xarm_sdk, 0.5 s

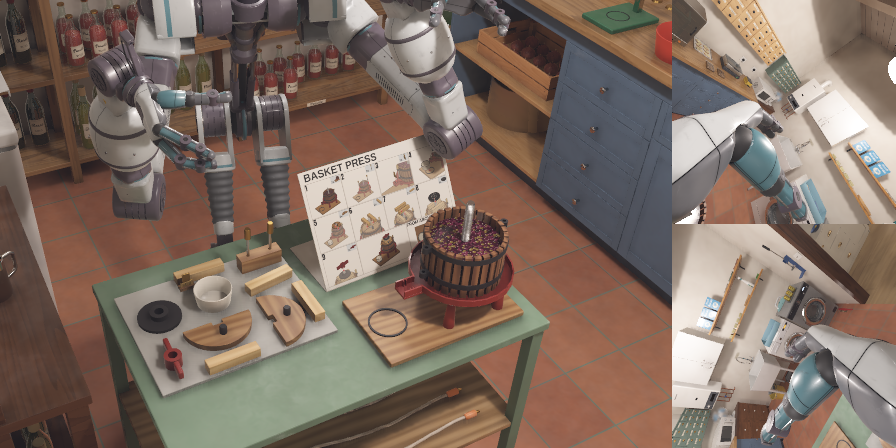R 754 -167 606, 35 93 -6, 87 -35 -33, 119, tips 21 -14 152, 30 130 154, 6 130 155. L 622 365 708, 99 -11 -7, -11 -99 6, 119, tips 21 14 152, 30 -130 154, 6 -130 154. Base. Camera 2104 -295 1449, -76 20 -62, 24 97 3
right.set_servo_cartesian([753.8, -166.5, 606.4, -101.0, -70.1, -10.4])
right.set_gripper_position(850)
right.move_thumb(21.3, -13.6, 151.9)
right.move_index(29.9, 129.6, 153.6)
right.move_middle(5.7, 130.2, 154.5)
left.set_servo_cartesian([621.8, 365.5, 707.7, 137.8, -84.8, 35.7])
left.set_gripper_position(850)
left.move_thumb(21.4, 13.5, 151.9)
left.move_index(29.9, -129.6, 153.6)
left.move_middle(5.8, -130.1, 154.5)
base.move(0.0, 0.0, 0.0)

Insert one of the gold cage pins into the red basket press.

right.set_servo_cartesian([753.1, -167.8, 606.5, -100.9, -70.1, -10.5])
left.set_servo_cartesian([621.2, 364.0, 708.5, 137.9, -84.9, 35.6])
left.move_thumb(21.3, 13.5, 151.9)
base.move(-4.7, 48.7, -0.5)
